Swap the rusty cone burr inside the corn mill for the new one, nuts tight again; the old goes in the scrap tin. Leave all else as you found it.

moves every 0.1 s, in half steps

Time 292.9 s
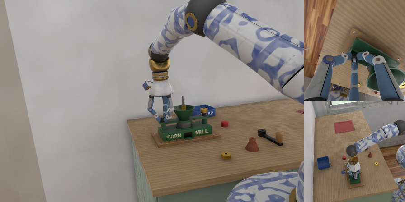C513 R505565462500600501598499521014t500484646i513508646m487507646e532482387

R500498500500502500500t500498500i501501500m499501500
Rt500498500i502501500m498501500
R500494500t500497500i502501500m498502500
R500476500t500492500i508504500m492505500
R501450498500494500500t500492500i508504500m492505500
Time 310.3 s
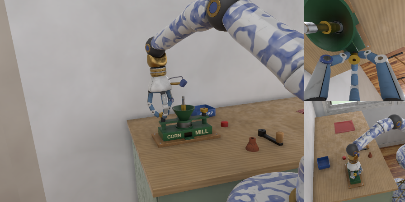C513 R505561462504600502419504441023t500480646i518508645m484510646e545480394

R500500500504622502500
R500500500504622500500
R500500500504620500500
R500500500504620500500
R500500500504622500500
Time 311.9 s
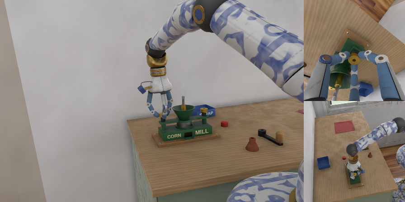C513 R505561462504600502471499596026t500479646i518510645m481511647e536480389

R502494501496404498500t500498500i502501500m499501500
R500494500496382498500t500498500i502501500m499501500
R500496500494378499500e515500507
R501496498494378499500
R501498498496378500500
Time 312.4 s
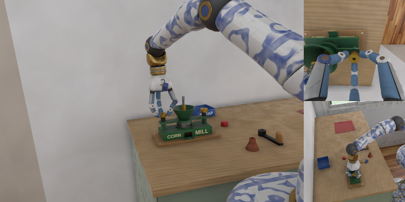C513 R505560462504600501402504521030t500476646i520511645m481512647e540480391

R502500501496378498500m498501500
R500500500496378498500t500499500i501501501
R498500499495378497500
R501498498494378499500
R502500501496378500500t500499500i501501500
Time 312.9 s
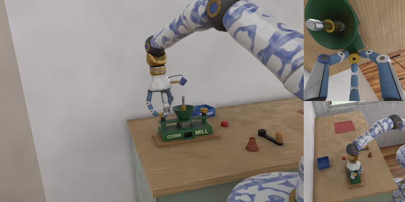C513 R505560462505600501438504422033t500475646i521512646m479513647e546480394

R500502500496380500500
R500504500496380500500i501501500
R500506500496386500500m499500500
R502504501498426499500
hold
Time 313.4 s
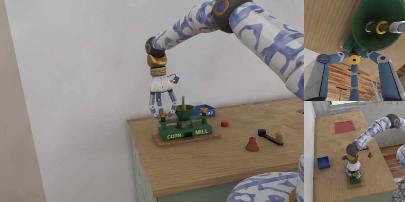C513 R505561462505600502521501402034t500475646i522513646m478513647e550481397

R498500499500496500500
hold
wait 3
R500498500500502500500t500502500i498499500m503498499
Rt500504500i496498500m505497499
R501500498500504500500m505497500
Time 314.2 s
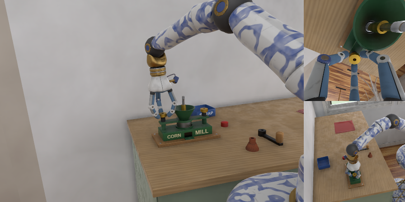C513 R505561462505600502520501402031t500477646i521512646m480511646e550481397

R501500498500504500500t500504500i496498500m504498500
R500500500500504500500t500504500i501500500m504498500
R500500500500510500500t500502499i497498499m504498498
R502500501502550501500t500506497i490494495m510494495
R502500501504594500500t500508496i487493494m511493494
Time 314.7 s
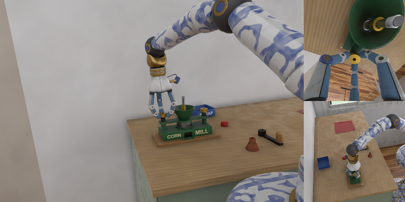C513 R505561462505600501504501400025t500479646i519510646m484510646e549481397

R500500500504618500500m511492494
R500498500504622500500t500509496i487494494m512491493
R502498501506620501500t500511495i485493493m513490492
R502498501506620501500m514490492
R502498501504620500500
